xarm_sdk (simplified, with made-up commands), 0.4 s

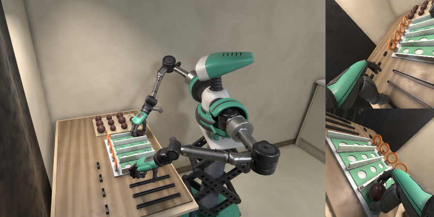R 475 -68 907, 7 6 -100, 75 66 9, 58, tips 15 7 124, 24 80 125, 7 80 126, -10 42 57, -22 41 51. L 465 378 978, 9 -3 -100, -94 34 -10, 71, tips 14 -4 125, 24 -90 126, 7 -89 125, -10 -40 66, -21 -39 59. Base. Camera 501 1096 1681, -13 -88 -45, -99 12 4
right.set_servo_cartesian([475.3, -68.1, 907.0, 174.9, 0.1, 131.2])
right.set_gripper_position(513)
right.move_thumb(15.1, 7.3, 124.5)
right.move_index(23.9, 79.9, 125.4)
right.move_middle(6.6, 80.5, 125.7)
right.move_ring(-10.1, 41.6, 56.6)
right.move_little(-22.1, 41.2, 51.1)
left.set_servo_cartesian([464.6, 378.4, 977.9, -174.3, 0.1, -109.7])
left.set_gripper_position(627)
left.move_thumb(14.5, -3.7, 124.7)
left.move_index(24.1, -89.6, 125.7)
left.move_middle(6.7, -89.5, 125.1)
left.move_ring(-9.6, -39.9, 65.7)
left.move_little(-21.4, -39.0, 59.3)
base.move(0.0, 0.0, 0.0)

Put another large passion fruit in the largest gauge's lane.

right.set_servo_cartesian([479.8, -75.9, 928.0, 174.9, 0.1, 131.2])
right.set_gripper_position(620)
right.move_thumb(15.1, 4.1, 124.5)
right.move_index(23.9, 88.8, 125.4)
right.move_middle(6.7, 89.4, 125.7)
right.move_ring(-10.1, 40.5, 61.7)
right.move_little(-21.2, 39.7, 58.3)
left.set_servo_cartesian([464.6, 378.5, 978.0, -174.3, 0.2, -109.7])
left.move_thumb(14.7, -3.4, 124.5)
left.move_index(24.0, -89.7, 125.7)
left.move_middle(6.6, -89.5, 125.1)
left.move_ring(-9.7, -40.1, 65.0)
left.move_little(-20.8, -39.1, 58.4)
base.move(-0.1, -0.1, 0.0)
